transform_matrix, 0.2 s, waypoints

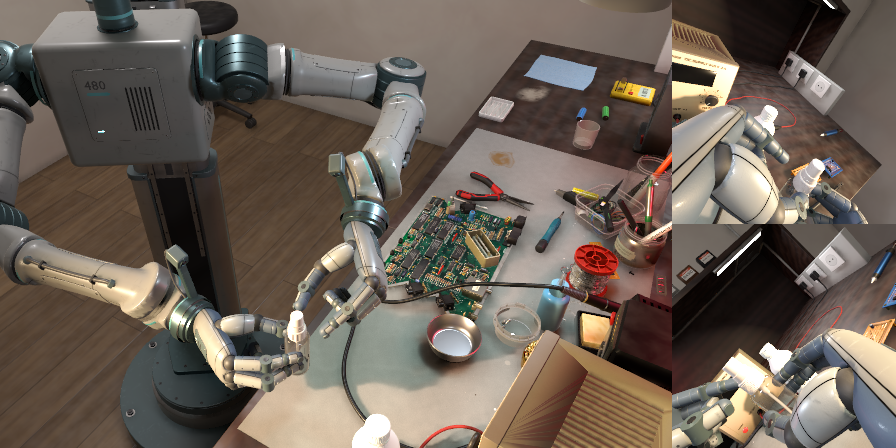R 604 285 109, 2 100 -2, 100 -2 -2, 24, tips 15 28 122, 23 67 122, 6 67 122, -8 28 65, -17 31 57. L 590 317 152, 51 -76 -41, -82 -57 4, 17, tips 15 -22 122, 15 -73 123, 6 -36 87, -9 -31 78, -18 -32 70. Camera 1054 306 694, -76 6 -65, 7 100 0
right matrix: 0.019 1.000 0.022 0.604 0.024 -0.022 0.999 0.285 1.000 -0.018 -0.024 0.109; gripper: 0.024; thumb: 0.015 0.028 0.122; index: 0.023 0.067 0.122; middle: 0.006 0.067 0.122; ring: -0.008 0.028 0.065; little: -0.017 0.031 0.057
left matrix: 0.266 -0.820 0.507 0.590 -0.318 -0.571 -0.757 0.317 0.910 0.040 -0.412 0.152; gripper: 0.017; thumb: 0.015 -0.022 0.122; index: 0.015 -0.073 0.123; middle: 0.006 -0.036 0.087; ring: -0.009 -0.031 0.078; little: -0.018 -0.032 0.070

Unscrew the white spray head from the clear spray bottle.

right gripper: 0.009; thumb: 0.018 0.057 0.109; index: 0.022 0.054 0.118; middle: 0.005 0.052 0.116; ring: -0.008 0.028 0.063; little: -0.016 0.031 0.058
left matrix: 0.266 -0.821 0.505 0.597 -0.303 -0.569 -0.764 0.307 0.915 0.050 -0.401 0.150; middle: 0.006 -0.036 0.088; little: -0.017 -0.032 0.070
